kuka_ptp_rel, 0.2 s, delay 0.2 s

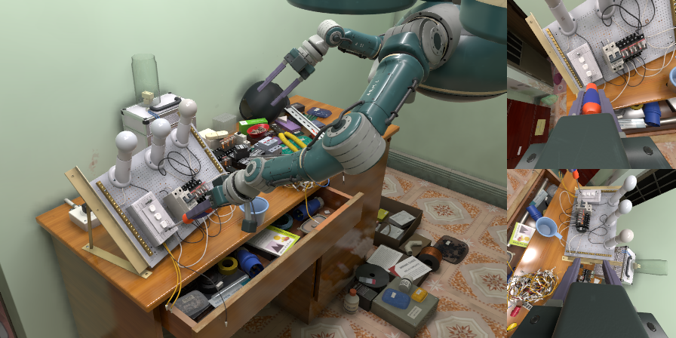R joints 52 8 -57 88 -137 64 127, 439 96 431, 43 57 -69, 75 19 63, 42. L joints -24 65 -9 89 -163 15 -146, 348 456 277, 73 14 -67, -7 -96 -27, 25. Torso joints 685. Camera -317 1025 909, 56 -65 -51, -75 -66 0

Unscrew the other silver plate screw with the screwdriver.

R: PTP_REL {A1 0.08, A2 0.00, A3 0.03, A4 -0.10, A5 0.07, A6 -0.02, A7 -0.09}
L: PTP_REL {A1 1.14, A2 -0.18, A3 -0.92, A4 -0.50, A5 0.20, A6 0.01, A7 -0.29}
L: GRIP(0.0)
